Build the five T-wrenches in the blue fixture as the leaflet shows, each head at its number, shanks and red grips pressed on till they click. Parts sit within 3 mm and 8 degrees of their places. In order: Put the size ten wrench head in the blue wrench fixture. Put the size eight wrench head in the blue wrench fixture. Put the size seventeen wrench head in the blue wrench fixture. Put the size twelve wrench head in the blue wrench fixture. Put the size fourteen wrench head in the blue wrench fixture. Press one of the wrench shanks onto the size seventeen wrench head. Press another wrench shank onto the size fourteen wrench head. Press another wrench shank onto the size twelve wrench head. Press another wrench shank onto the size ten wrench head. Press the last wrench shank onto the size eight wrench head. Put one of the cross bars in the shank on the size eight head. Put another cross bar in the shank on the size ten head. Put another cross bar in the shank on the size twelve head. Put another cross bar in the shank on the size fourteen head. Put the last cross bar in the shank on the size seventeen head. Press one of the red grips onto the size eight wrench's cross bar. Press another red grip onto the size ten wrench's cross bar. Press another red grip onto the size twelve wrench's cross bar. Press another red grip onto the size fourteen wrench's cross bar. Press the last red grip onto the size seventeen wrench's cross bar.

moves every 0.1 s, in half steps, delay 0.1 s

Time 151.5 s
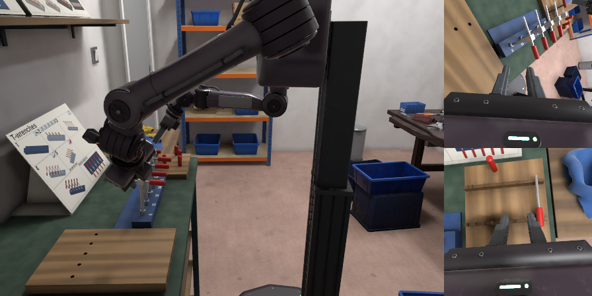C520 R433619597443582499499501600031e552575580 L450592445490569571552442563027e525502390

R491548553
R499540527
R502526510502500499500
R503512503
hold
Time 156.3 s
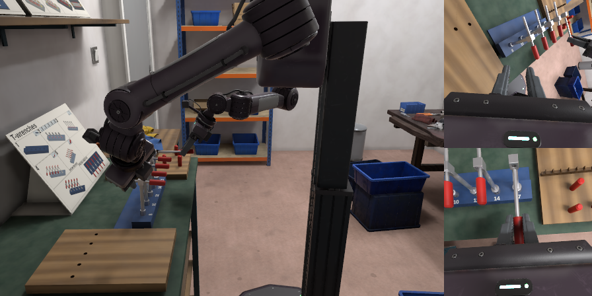C520 R467611540442582499499500600014e565573593 L451592445490569571552442563027e525502390

hold
hold
R499500503500502500500
R495500503
R492498502
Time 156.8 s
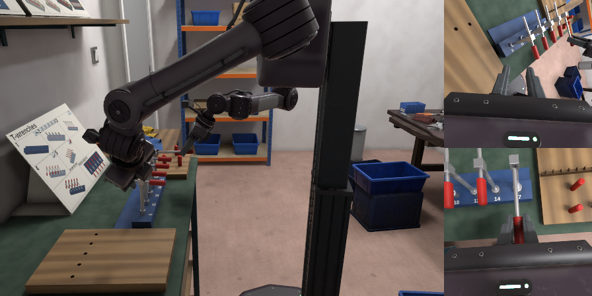C520 R467611539443582500499500600015e564573592 L451592445490569571552442563027e524502390

R487498501
R483498501
R478498501
R466498502
R457498502
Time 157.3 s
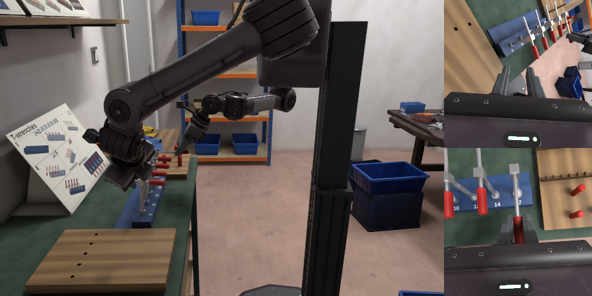C520 R461611539443582500499500600014e561574589 L451592445490569571552442563027e525502390

R453498502
R454498501
R470498501
R486498502
hold
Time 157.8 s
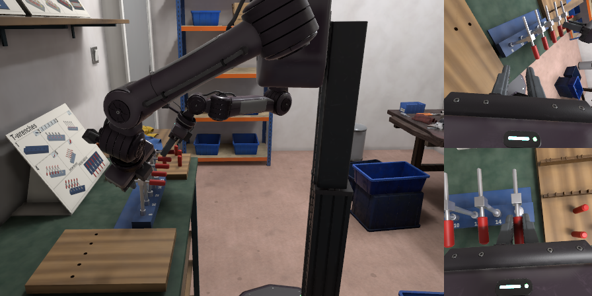C520 R449611539443582500499500600015e556575583 L450592445490569571552442563027e525502390

hold
hold
hold
R501500502499500507500
R501502502500500513516
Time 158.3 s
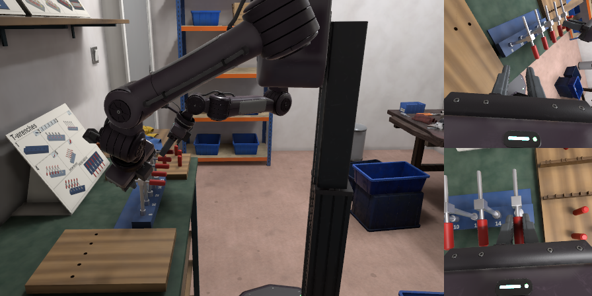C520 R449611539442581500499500600015e557575583 L451592445490569571552442563027e525502390

hold
hold
hold
hold
hold
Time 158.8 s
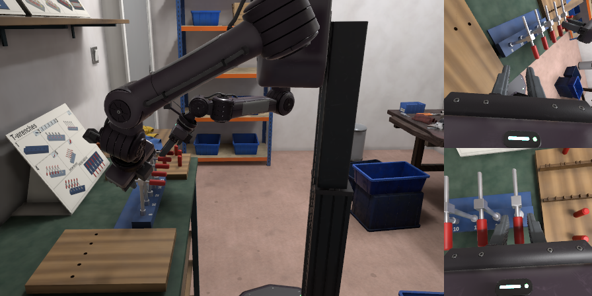C520 R449612539438578500499500600031e559575584 L451592445490569571552442563027e525502390

hold
hold
R521478502
R537456505503496501497
R542448509512480503500
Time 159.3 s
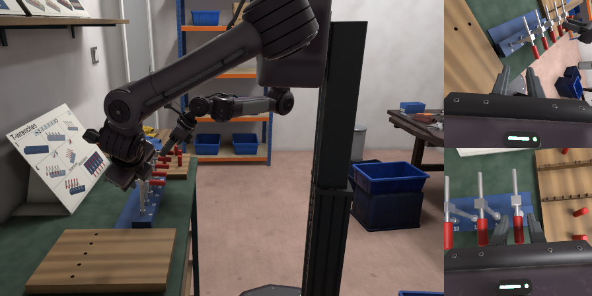C520 R452609539438578499499500600031e559574587 L450592445490569571552442563027e525502390

R539450513525464506500
R532458516533454509500
R524468518535450510500
R518472516537448509500
R517474514537448509500
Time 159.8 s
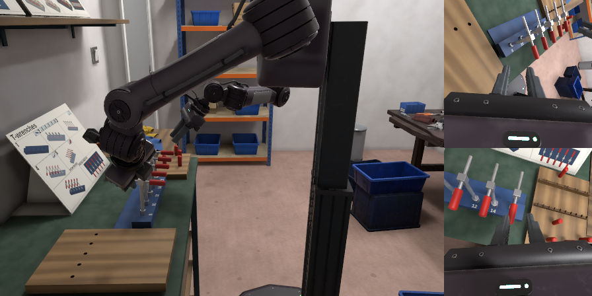C520 R460597543433574495463472589028e558568607 L451592445490569571552442563027e524502390

R519478513538448511500
R522482514538450511500
R520484515537450514500
R520488515538450516500
R520492515540452515500
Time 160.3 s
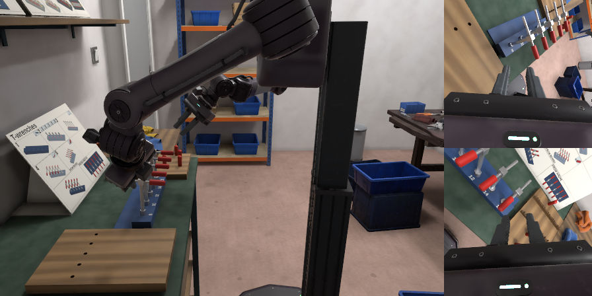C520 R465592547429569488434440545028e561557624 L451592445490569571552442563027e525502390

R518494516540454515500
R518494516541454517500
R520496515541454517500
R522494514541454518500
R522494514542454520500
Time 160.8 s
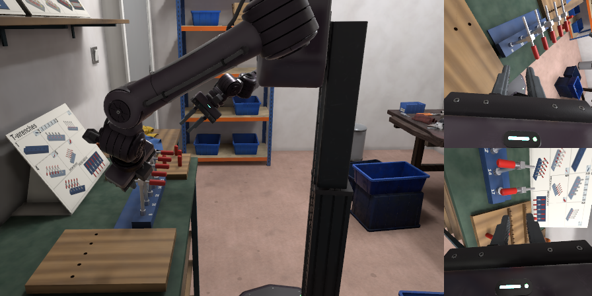C520 R469591551425564481437423487028e560544636 L451592445490569571552442563027e524502390

R520494515542456520500
R518494516540458521500
R518494516541458523500
R521494517544458524500
R521494517544460524500
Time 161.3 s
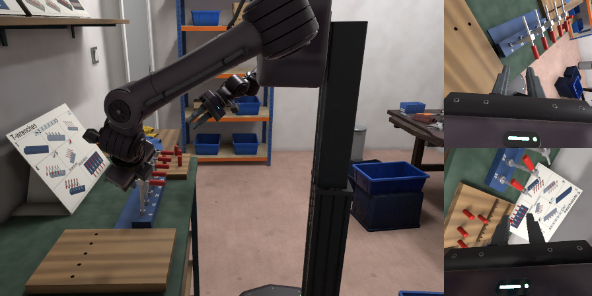C520 R474589555422557474470430435028e562533643 L451592445490569571552442563027e524502390

R520496515544460524500
R520494515545462526500
R520494515546462527500
R520494515546462527500
R520496515545464526500
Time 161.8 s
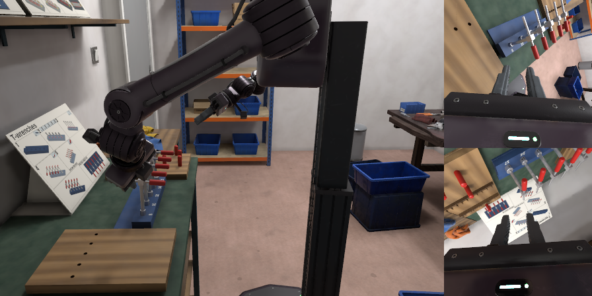C520 R479588559420550467515464408028e565523646 L451592445490569571552442563027e524502390

R517496514539468524500
R515494513532474523500
R513496509523482516500
R509498505515488509500
hold
